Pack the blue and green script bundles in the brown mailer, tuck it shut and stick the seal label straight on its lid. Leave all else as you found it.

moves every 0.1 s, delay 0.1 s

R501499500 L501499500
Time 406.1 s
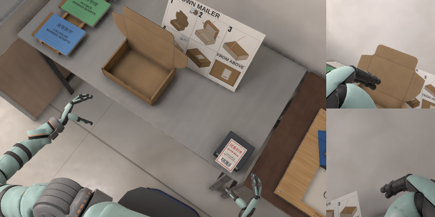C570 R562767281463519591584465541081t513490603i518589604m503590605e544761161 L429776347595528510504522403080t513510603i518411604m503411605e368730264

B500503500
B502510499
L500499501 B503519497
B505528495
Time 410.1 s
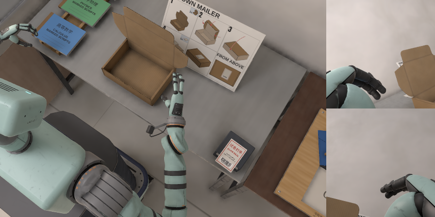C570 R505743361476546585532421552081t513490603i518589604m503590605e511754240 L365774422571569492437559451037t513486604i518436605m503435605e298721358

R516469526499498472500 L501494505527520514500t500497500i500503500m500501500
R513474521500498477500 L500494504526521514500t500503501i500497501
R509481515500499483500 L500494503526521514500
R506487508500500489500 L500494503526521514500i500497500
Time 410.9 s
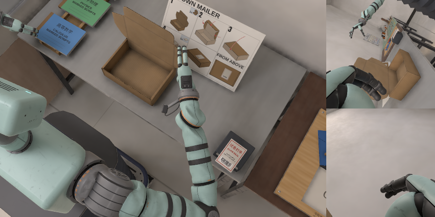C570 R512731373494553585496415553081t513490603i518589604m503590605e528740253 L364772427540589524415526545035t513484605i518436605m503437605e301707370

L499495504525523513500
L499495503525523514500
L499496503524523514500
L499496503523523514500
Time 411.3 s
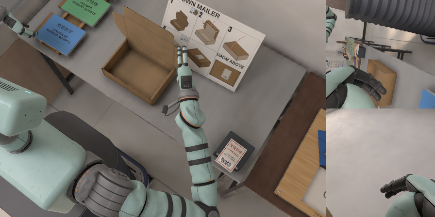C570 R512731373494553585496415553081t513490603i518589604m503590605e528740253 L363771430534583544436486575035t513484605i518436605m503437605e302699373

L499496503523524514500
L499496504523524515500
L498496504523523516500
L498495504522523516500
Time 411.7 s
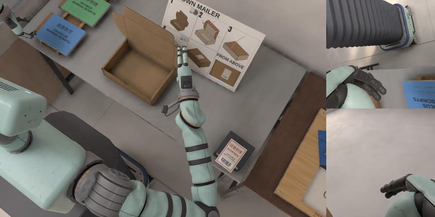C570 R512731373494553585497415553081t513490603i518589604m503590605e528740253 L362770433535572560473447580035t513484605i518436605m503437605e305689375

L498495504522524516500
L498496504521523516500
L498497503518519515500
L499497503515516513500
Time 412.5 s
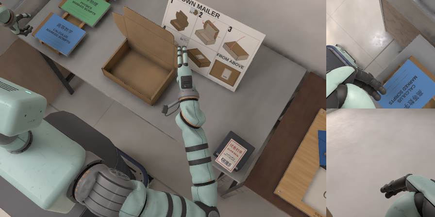C570 R512731373494553585497415553081t513490603i518589604m503590605e528740253 L362768437543557570531418549035t513484605i518436605m503437605e307683377

hold
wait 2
R499497498 L500497498
R499496497 L500497497
hold
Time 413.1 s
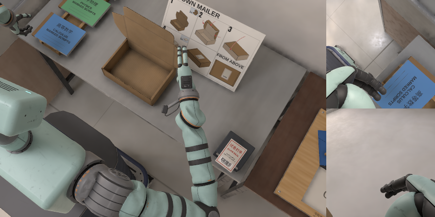C570 R512730373494553585496415553081t513490603i518589604m503590605e528740252 L362767437543558570531418549035t513484605i518436605m503437605e307682377

hold
R500499499
hold
R500500499 L499499499
R500504499e500506500 L499504499e501503501
R500511499e500514500 L500510499e503507502
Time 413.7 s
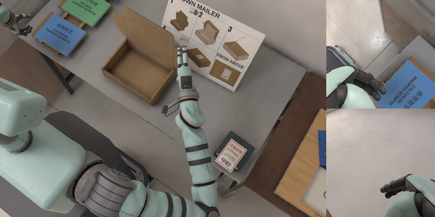C570 R512731373494553585496415553081t513490603i518589604m503590605e528741252 L361768436543558570531418549035t513484605i518436605m503437605e307683377

R500517499e500521500 L501516499e505510504
R500522499e499524500 L501521499e505516504
R501523499500500500500e499525500 L500523500e504517504
R500519499e500523501 L500520499e508511505
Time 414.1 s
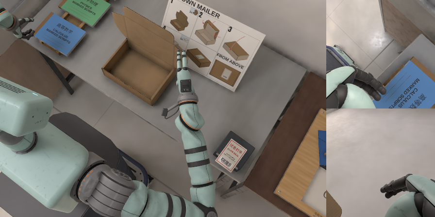C570 R512740373494553584497415553081t513490603i518589604m503590605e527751252 L361777436543558570531418549035t513484605i518436605m503437605e309690378

R500517499e501522501 L500517499e510507506
R500518498500500500500e501522501 L500518499e509508506
R500519498e501522501 L500519498499500500500e509509506
R500519499e501523501 L500518499e511508506
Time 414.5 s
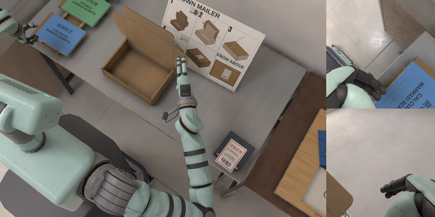C570 R512749373494554584497416553081t513490603i518589604m503590605e527761253 L361787436543558569531418549035t513484605i518436605m503437605e313693381

R500519499e501523501 L500518499e511508506
R500518499e501523501 L500518499e511508506
R500517499e502522502 L500517499e511508506
R500517499e502523502 L500517499e511509505
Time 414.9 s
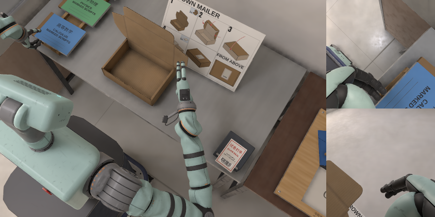C570 R512759373494554584497416553081t513490603i518589604m503590605e528771253 L361796436543558569531419549035t513484605i518436605m503437605e318697384

R499518499e501524502 L500517499e510511505
R499517498e501523501 L500517499e509512504
R500515498e502522501 L499515499e509510503
R499510498e504521503 L499511498501500500500e512506502
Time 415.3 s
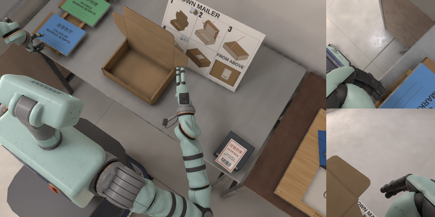C570 R512767373494554584497416554081t513490603i518589604m503590605e529781253 L361804436543558569531419550035t513484605i518436605m503437605e323701386

R499503498501500500500e503514503 L500504498e507503500
Re501505501 Le501502499
hold
hold
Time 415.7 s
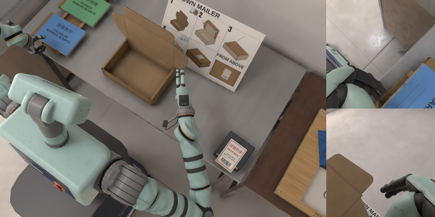C570 R512769372494553585497415553081t513490603i518589604m503590605e529785254 L362806436543558570531418549035t513484605i518436605m503437605e325701385

hold
hold
L500502500
L500506500
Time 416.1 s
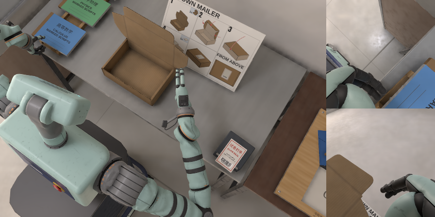C570 R512769372494553585497415553081t513490603i518589604m503590605e529785254 L361806436543558570531418549035t513484605i518436605m503437605e324702385

L499511500
L499516500
L501518502500500499500
L502518504
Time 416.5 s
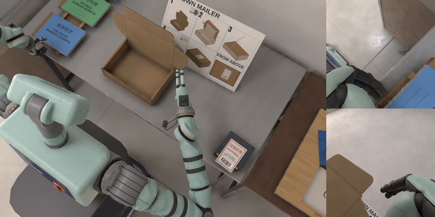C570 R512769372494553585497415553081t513490603i518589604m503590605e529785254 L362812437543558569530418549035t513484605i518436605m503437605e320710388

L504514507
L505509509
L507504511
L508500512
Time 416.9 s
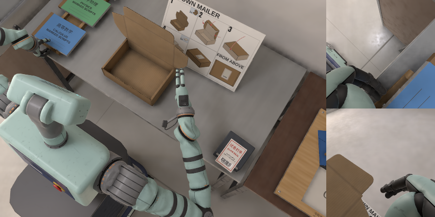C570 R512769372494553585497415553081t513490603i518589604m503590605e529785254 L364818441544557569530418549035t513484605i518436605m503437605e317721389

L508498511
L507498508
L504498506
L502498504
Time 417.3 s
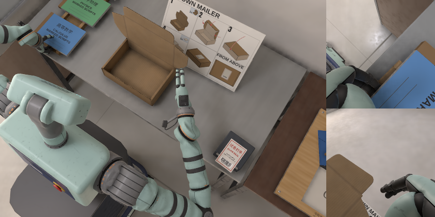C570 R512769372494553585497415553081t513490603i518589604m503590605e529785254 L367818446544558569530418549035t513484605i518436605m503437605e316726390

L501498501
hold
hold
Lt500493500m500505500
Lt500488500m500511500
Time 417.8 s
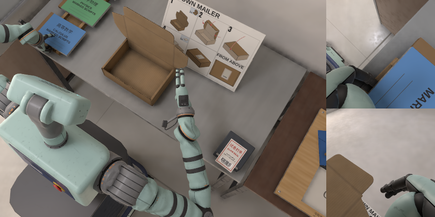C570 R512769372494553585497415553081t513490603i518589604m503590605e529785254 L367818447543557569530418549035t513484605i518436605m503437605e316727390

Lm500512500
Lt500493498i500506499m500500499
Lt502484493i499515497m500502497
Lt503473485i499522493m500506495
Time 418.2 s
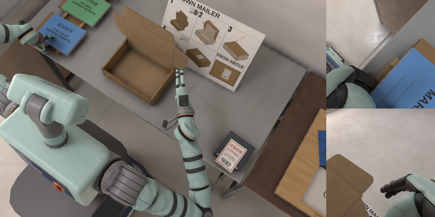C570 R512769372494553585497415553081t513490603i518589604m503590605e529785254 L367818447543557569530418549019t513472604i518439605m503443605e316727390

L500496499t504473485i499521493m500509496
L500493499t504472485i500521493m501512496
L500487499m501512496
L501479500t504472485i500521493m501513496
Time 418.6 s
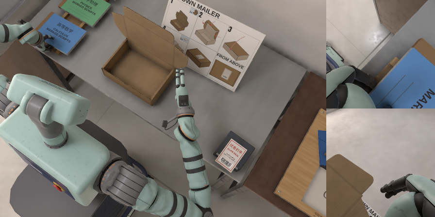C570 R512769372494553585497415553081t513490603i518589604m503590605e529785254 L367816447544557570530418549011t513468602i518445604m504445604e316724390

R500498499 L502471501499500501500t504470483
L502463502498500501500t504470483i498521492m500513495
L504458502498500501500
L510456502498501502500
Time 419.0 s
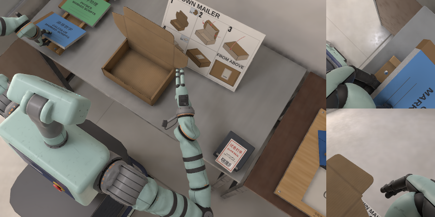C570 R512769373494553585497415553081t513490603i518589604m503590605e529785254 L368803448543559569530419550008t514468603i524449604m505447604e320710388

L518458501498501502500t504472485i492514494m499511496
L526463500498501501500t505474487i492509496m499510497
L534468498498502501500t506477489i494507497m499508497
L540471496499502501500t506480491i497507497m500506498e488560520
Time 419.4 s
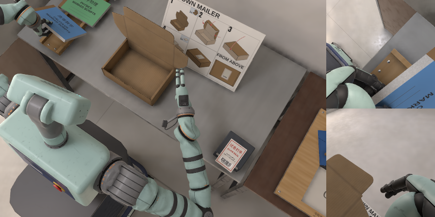C570 R512769372494553585497415553081t513490603i518589604m503590605e529785254 L377787448542563566534422553008t512469603i519449604m503448604e321711388

L542475494499501500500t504482492e497572528
L544480490t503482492m501505499
L547485483501501500500t502480491i500512496m501505498
L546490477501501500500t501478489i500514495m501506497
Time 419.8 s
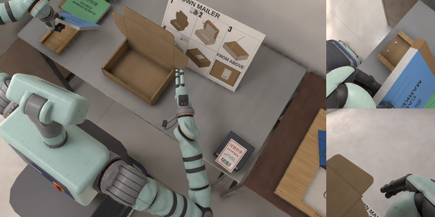C570 R511769373494553584497415553081t513490603i518589604m503590605e529785254 L396778445542564564535424554008t515468603i517446604m503448604e324734400

L545493472t501477489i500515495m500507497
L544496470t501476488i499516494m500508497
L542498470i499517494
L542498470
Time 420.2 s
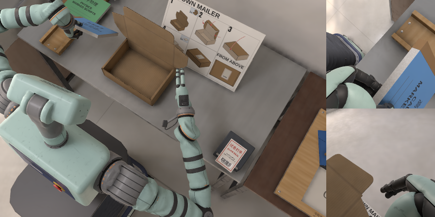C570 R512769372494553585497415553081t513490603i518589604m503590605e529785254 L416776433542564564536423553008t515468603i517446604m503448604e340742411

L543498469
L542498469t500477489i500516494
L542498470t500479490i500515495m501507498
L542499470t500480491i499514495
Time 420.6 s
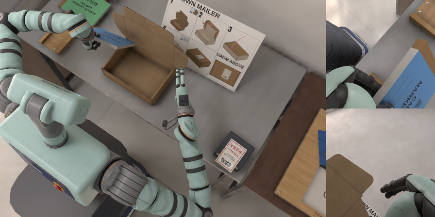C570 R512769372494553585497415553081t513490603i518589604m503590605e529785254 L436776421542564564536423553008t515468603i518447605m503448604e362745418

L543500471t500480491i499513496e553500504
L543501472t500481492i499512496m500507498e551494501
L540501475t500482493i499511497m500506498e546493498
L534501478t500484493i499510497e539496495
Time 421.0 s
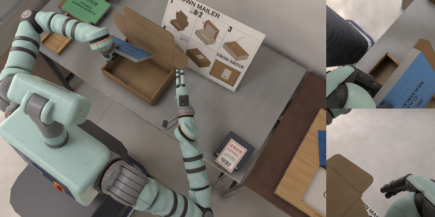C570 R512769372494553585497415553081t513490603i518589604m503590605e529785254 L455777408542564564536423553009t514469604i518447605m503448605e385743419

L526501483t500485494i499509497m500505498e529495495
L517500489t499488495i500508498e519495496
L508499494i500507498m501504499e509498498
L502498498t499488495
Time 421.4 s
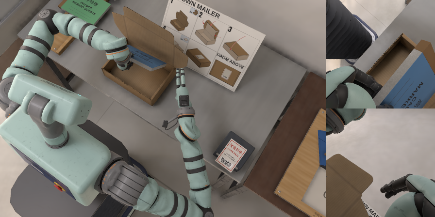C570 R512769372494553585497415553081t513490603i518589604m503590605e529785254 L466778402542564564536423553009t514469604i517447605m503448605e395740417

hold
hold
hold
Lt500486495i500508498m500505498
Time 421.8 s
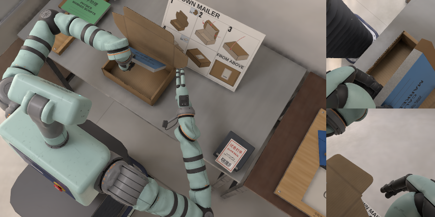C570 R512769372494553585497415553081t513490603i518589604m503590605e529785254 L467778402543564564536423553010t513469604i518446605m504447606e395741417

hold
L498498500
hold
Lt500488495
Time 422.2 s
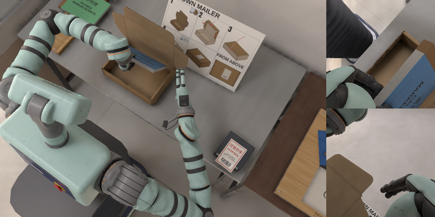C570 R512769372494553585497415553081t513490603i518589604m503590605e529785254 L466779402543564564536423553010t513469604i518446605m504447606e395741417

hold
Lt500489496i499507498m500505498
Li499506498
L498501500501501499500
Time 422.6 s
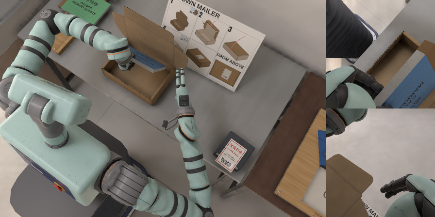C570 R512769372494553585497415553081t513490603i518589604m503590605e529785254 L466779402543564564536423553010t513469604i518446605m504447605e395741417

L498506500t500488495
L499512500502502499500t500487495i500507498
L499518501502502499500t500486494i500508497e497508500
L499524501501502499500t500485494i500509497m500505498e496509500
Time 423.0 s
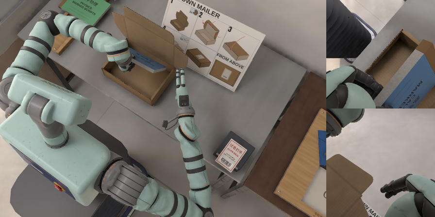C570 R512769372494553585497415553081t513490603i518589604m503590605e529785254 L467783403545563564536422551010t513469604i518446605m504447605e394744417

L499528501501501499500t501484493m500506498e497514499
L499528501500501500500t501483493i499510497
L499526500498501501500t501482493m501507498
L499523499495500503500t501482492
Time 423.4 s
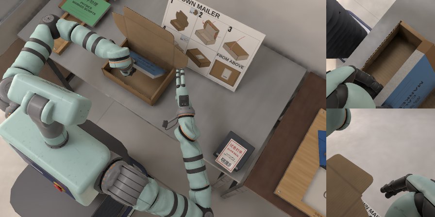C570 R512769372494553585497415553081t513490603i518589604m503590605e529785254 L467796404546563563537422551009t513469604i517447605m503447605e393750417

L499519499493500505500
L498515499491500506500t501484493m500507497
L498512498489500507500
L498509498490500507500t501488495i500512496m500508496
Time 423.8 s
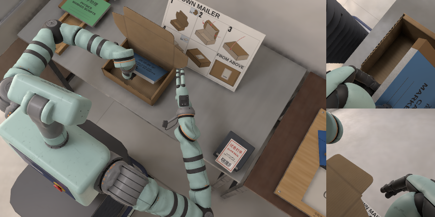C570 R512769372494553585497415553081t513490603i518589604m503590605e529785254 L466805403540574555543432560008t513466603i517445605m504445606e394755415

L498507499491500507500t501488495i500514495m500510496
L499505500493500505500t502485494i500517494m500512495
L499503500496500503500t502482492i499519492m500513494
Lt503480491i499521492m501514494
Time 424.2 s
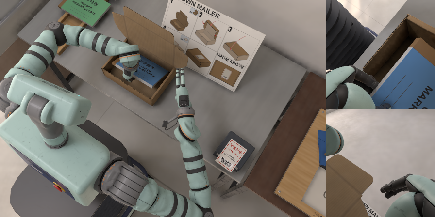C570 R512769372494553585497415553081t513490603i518589604m503590605e529785254 L466809402533583546548443567008t512466602i518444605m503445606e396756415

hold
Lt503479490i499521492
hold
L500501501498500502500t502484493i498516494m500510495
L500501500497500502500t501495499i500506499m500504499
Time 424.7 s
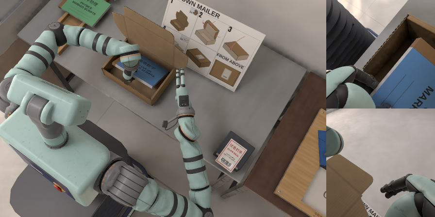C570 R512769372494553585497415553081t513490603i518589604m503590605e529785254 L466809402533583545548444567008t513465602i518444605m504445607e396756415

L499501500497500502500t500501500i501500500m500499500
L499503500497500503500t500501500i501499500m500499500
L499504500496500504500t500501500i501499500m500498500
L499505500494500505500t500501500m500498500
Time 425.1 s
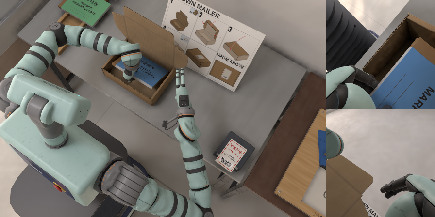C570 R512769372494553585497415553081t513490603i518589604m503590605e529785254 L466810402531585542550448569014t513469602i519440606m504444607e397756414

L500506500493500505500t500507501i500498500m500494499
L501506500491500506500t500516501i499492499m500491498
L501507501491500506500t500525501i499486499m500487499
L500509502491500506500t500526500i498480498m499485499
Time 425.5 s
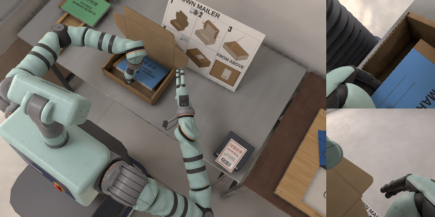C570 R512769372494553585497415553081t513490603i518589604m503590605e529785254 L466814402523592532554461575032t513479604i519433606m504436606e401757413

L500510502491499506500t500515500i498483498
L500510501492499506500t500505500i498489498m499493499
L499509500494499505500i500502501
L498508499496499503500i501509502m500499500
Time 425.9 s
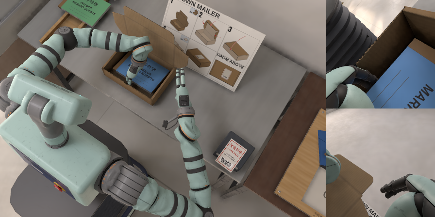C570 R512769372494553585497415553081t513490603i518589604m503590605e529785254 L466819402514597519556476579068t512498604i516414604m503422605e405759410

L497506499497499502500m500501500
L497502498498499501500i501506500
L497498498t501497500i500501500m500501500
L498495498500499500500t501492501i500504501m500502500
